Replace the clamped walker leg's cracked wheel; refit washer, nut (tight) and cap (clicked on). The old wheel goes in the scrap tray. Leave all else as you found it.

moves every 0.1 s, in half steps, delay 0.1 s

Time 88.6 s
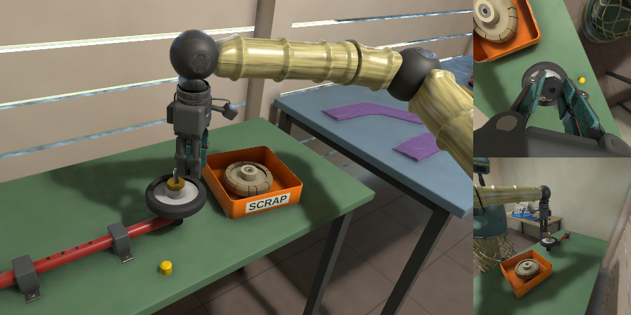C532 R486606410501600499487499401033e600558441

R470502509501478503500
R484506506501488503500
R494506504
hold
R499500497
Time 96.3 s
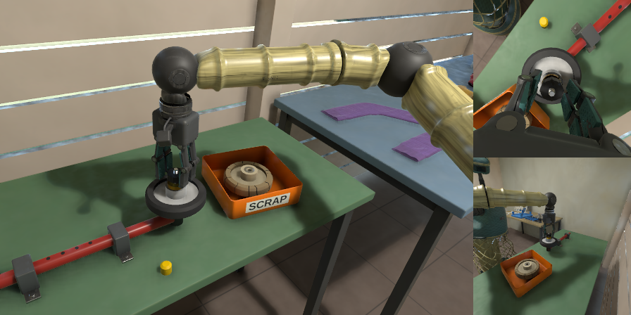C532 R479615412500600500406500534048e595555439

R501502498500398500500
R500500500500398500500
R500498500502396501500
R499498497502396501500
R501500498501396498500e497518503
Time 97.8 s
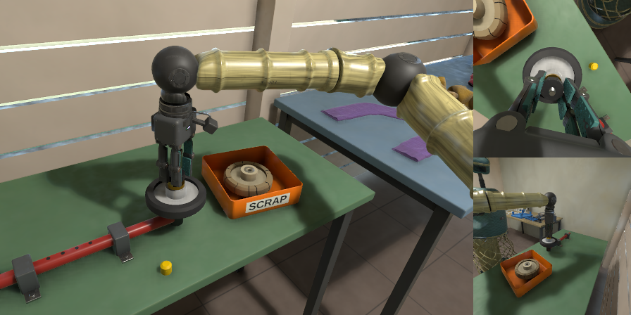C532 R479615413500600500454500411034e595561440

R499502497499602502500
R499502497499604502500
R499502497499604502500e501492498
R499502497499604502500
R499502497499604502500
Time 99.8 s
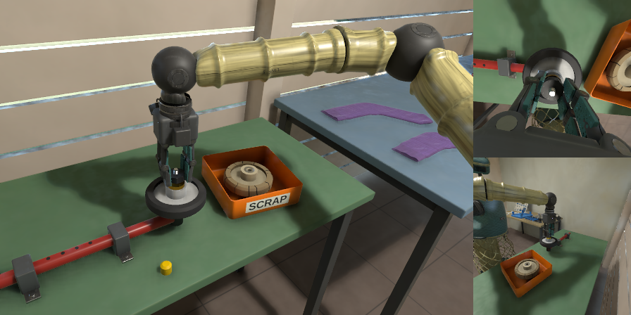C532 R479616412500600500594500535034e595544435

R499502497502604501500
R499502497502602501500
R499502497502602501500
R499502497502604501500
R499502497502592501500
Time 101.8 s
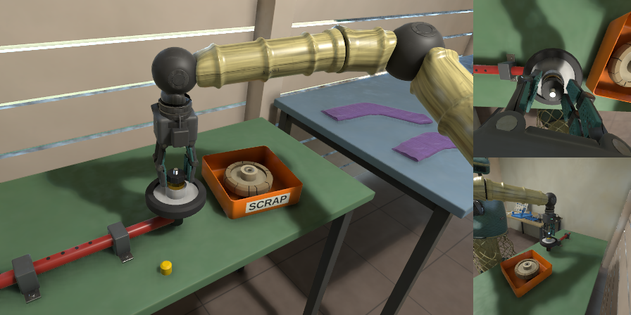C532 R479616412500600500589500546048e595545436

R500500500501396498500
R499500497500396500500e500522506
R501500498500396500500
R500500500500398500500
R500500500500398500500
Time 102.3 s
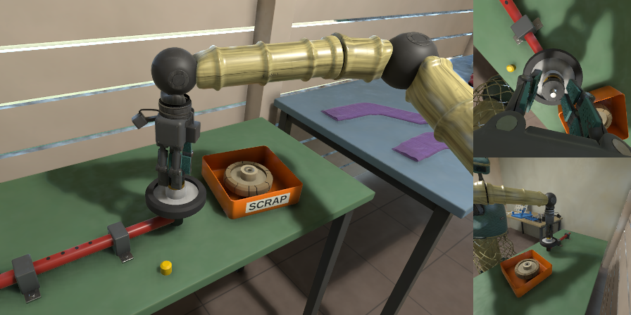C532 R479616412500600500512500599048e595550437

R501498498501396498500
R501498498501398498500e498518504
R500500500500398500500
R500502500500396500500
R500498500502396501500
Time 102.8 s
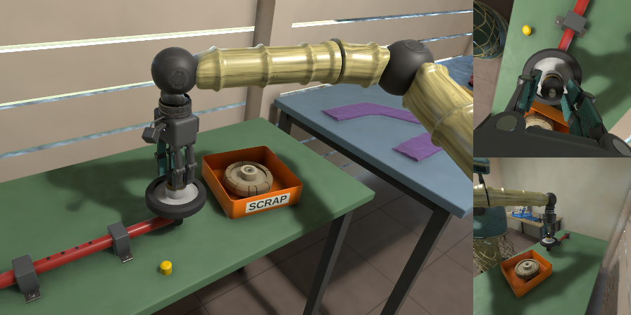C532 R479616412500600500426500567048e595554438

R499498497500396500500e498516504
R499498497501398498500
R500502500501396498500
R498500499500396500500
R501500498500398500500e498518504
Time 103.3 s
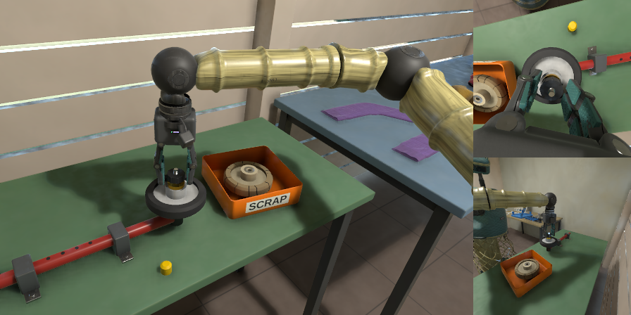C532 R479616412500600500403500476048e595558439

R501500498500398500500
R500500500500398500500
R500498500502396501500
R499498497502396501500
R499500497501408498465e499512502
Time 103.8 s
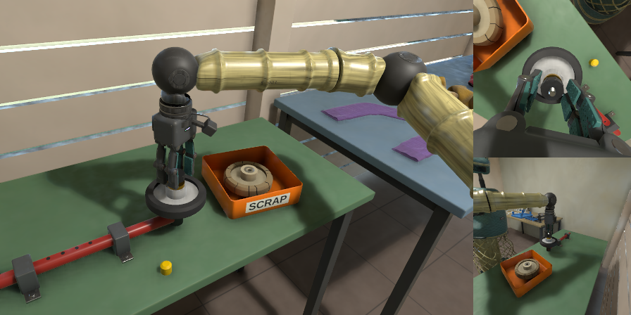C532 R479616413500600500464500407048e595561440

R500500500501448498500
R500500500500498500500
R501500498500550500500
R501500498500586500500
R501500498500602500500e504492500
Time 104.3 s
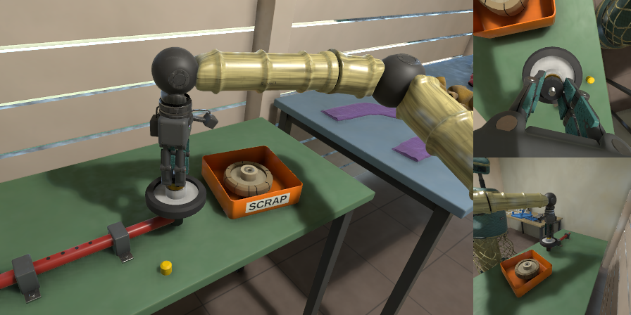C532 R479616412500600500490500401035e594562440

R501500498499604502500
R501500498499602502500
R499500497499602502500
R499500497499604502500e503494499
R499500497499604502500
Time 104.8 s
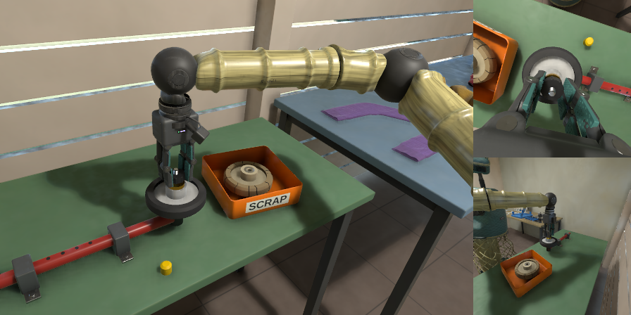C532 R479616413500600500413501451035e595558439

R499500497499602502500
R499500497499602502500
R499500497499604502500e503492499
R499500497501604503500
R499500497501604503500
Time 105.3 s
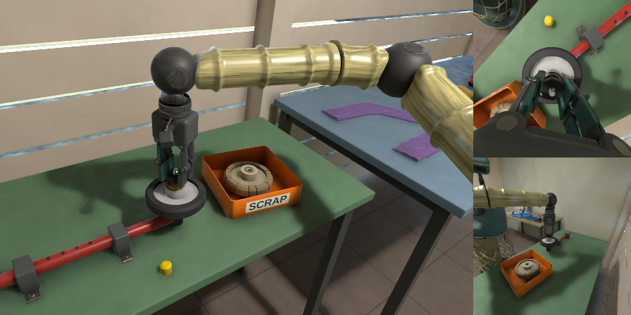C532 R479616413501600500410501544035e595555438

R497500497501602503500
R497500497501602503500e503490499
R497500497501604503500
R497500497501604503500
R497500497501604503500
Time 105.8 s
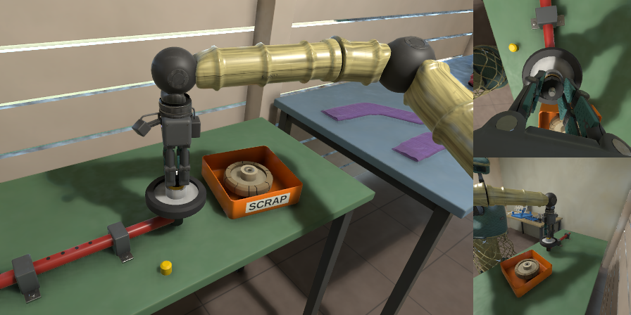C532 R479616413501600499486501599035e595552438

R497500497504602502500e502488496
R497500497504604502500
R496500498504602502500
R496500498502604501500
R496500498502604501500
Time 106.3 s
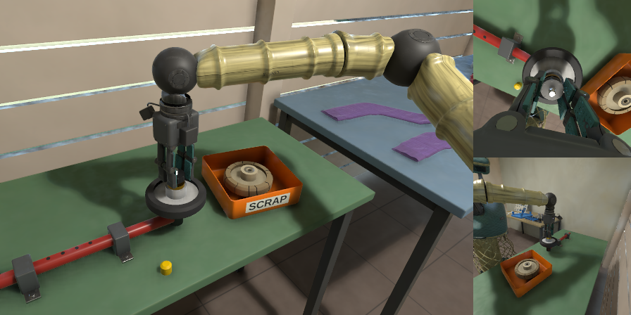C532 R479616412500600499573501568035e595548437

R496500498502602501500
R496500498503604499500e497482492
R496500498503604499500
R498500499503602499500
R498500499500602500500
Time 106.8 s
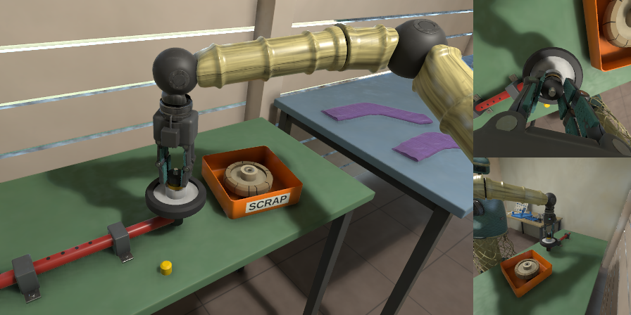C532 R479616412500600499597500477035e595542435

R498500499500604500500
R498500499500590500500e495482491
R498500499500552500500
R498500499500516500500
hold
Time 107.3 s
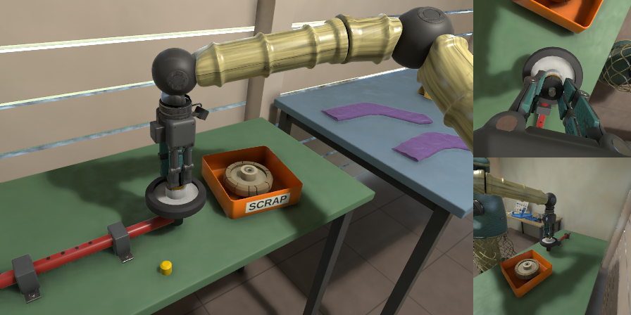C532 R479616412500600500552500415035e594537432

R499500497500500500500
hold
hold
R498500499500496500514
R498500499500486500500
R500500500500452500500
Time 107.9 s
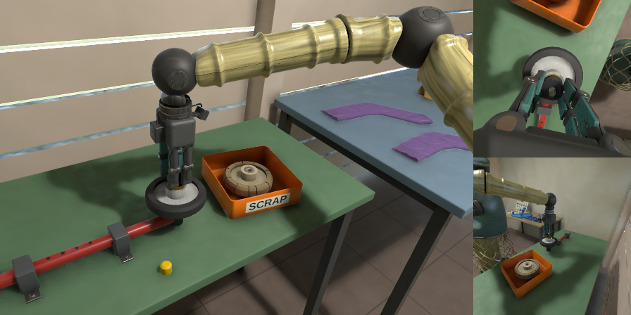C532 R479616412500600500553500415041e594537432

R501500498501416498500
R501500498501400498500e500526511
R500500500501396498500
R500500500500396500500
R500500500500396500500
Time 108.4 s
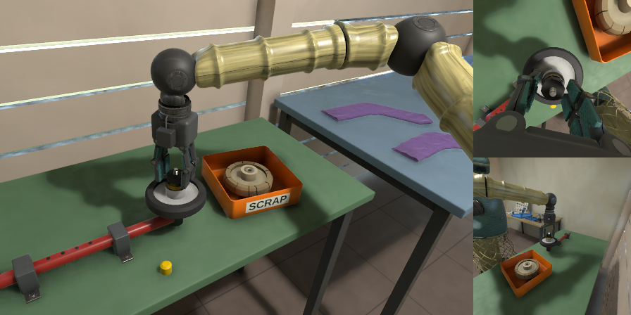C532 R479616412500600500598500480049e594541434

R501500498500398500500e501524509
R499498497500398500500
R500500500501396498500
R500500500501396498500
R499500497500396500500e501522507
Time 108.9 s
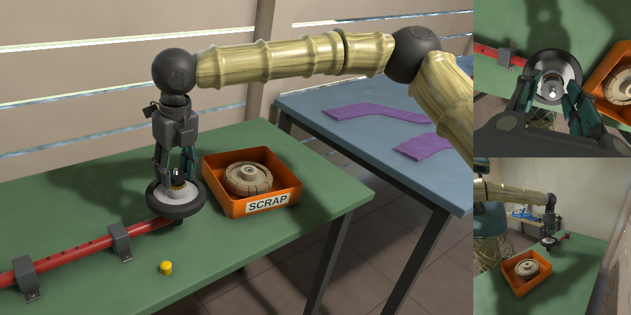C532 R479616412500600500572500569049e595546436

R501500498500398500500
R502500501500398500500
R500498500500398500500
R499500497500396500500e498522506
R499500497500396500500
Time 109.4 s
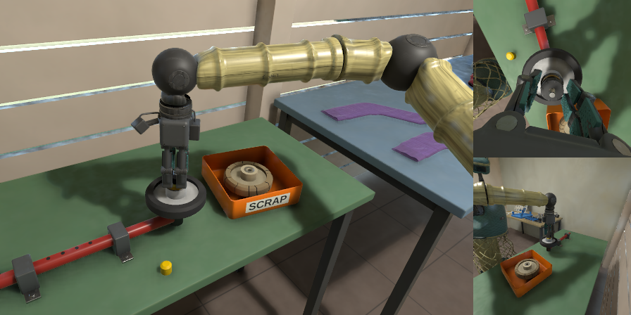C532 R479616412500600500484500599049e595551438

R500500500501396498500
R500498500503398499500
R499498497502398501500
R501500498500396500500e500518504
R500500500500396500500
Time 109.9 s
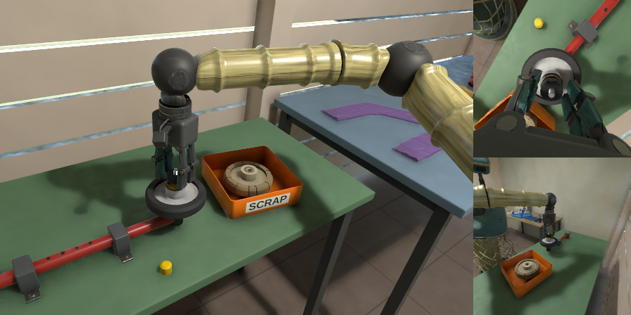C532 R479616412500600500410500543049e595555439

R500502500501396498500
R499498497501396498500
R499498497500398500500e497518503
R500500500500396500500
R502502501500396500500
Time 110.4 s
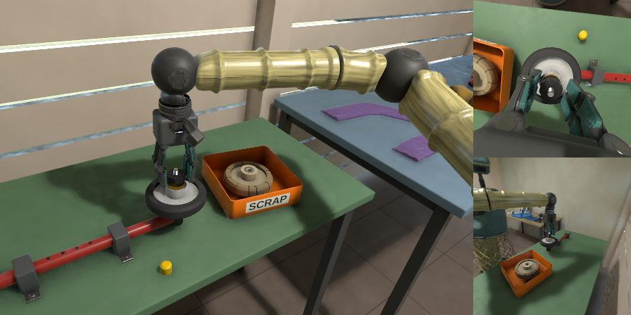C532 R479616412500600500414500450049e595559439

R500498500500398500500
R499498497503398499500
R499500497503396499500e499512502
R501500498500406500464
R500500500500448500500
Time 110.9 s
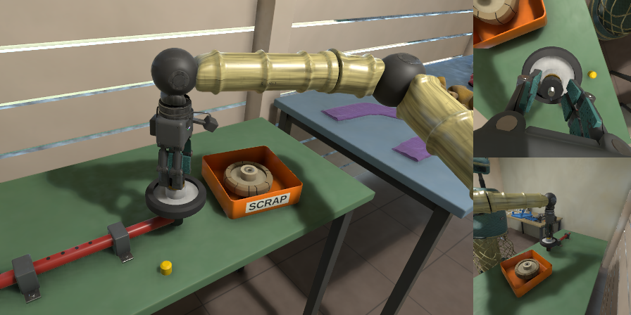C532 R479616412500600500492500400049e594562440

R500498500500498500500
R499498497500550500500
R501498498500586500500e498496499
R501500498500600500500
R501500498500604500500
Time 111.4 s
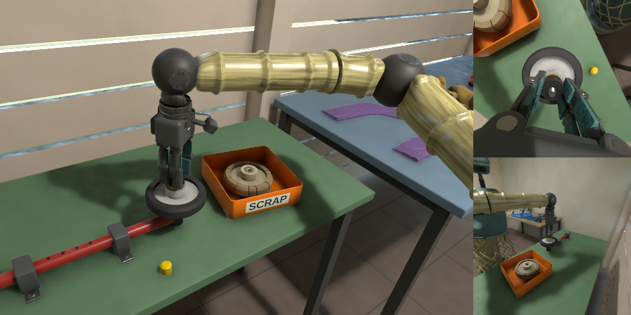C532 R479616413500600500463500407033e595562440

R499500497500604500500
R499500497500604500500
R499500497499604502500e501492498
R499500497499604502500
R499500497499604502500
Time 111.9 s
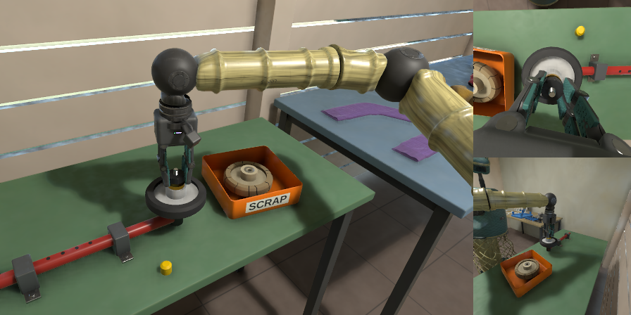C532 R479616413500600500402500478033e595558439

R499500497499602502500
R499500497499604502500e503492499
R499500497499604502500
R497500497499602502500
R497500497501604503500
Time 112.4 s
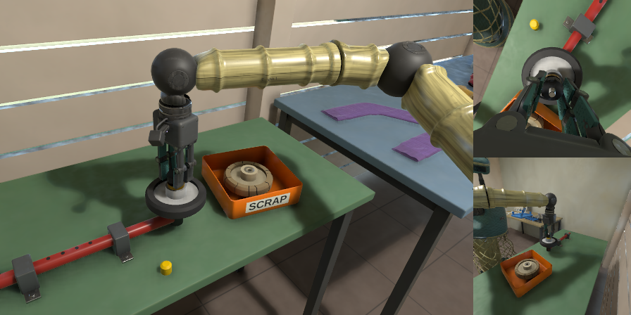C532 R479616413501600500427501568033e595555439

R497500497501604503500e501492498
R497500497501602503500
R497500497501602503500
R497500497501604503500
R497500497501604503500
